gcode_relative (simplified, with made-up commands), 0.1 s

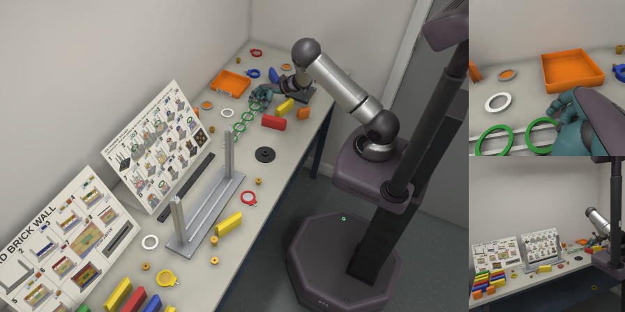R 597 -143 21, 27 63 -73, 93 -38 2, 43, tips 15 7 125, 15 87 125, 6 44 75, -10 41 66, -22 39 60. Base. Camera 1 1083 1258, 32 -56 -76, -86 -50 0

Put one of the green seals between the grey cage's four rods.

G91 G1 X0.0 Y0.0 Z0.0 A0.0 B0.0 C0.0 S34.4
M100 (thumb) 0.0 5.0 0.0
M100 (index) 0.0 -3.1 0.0
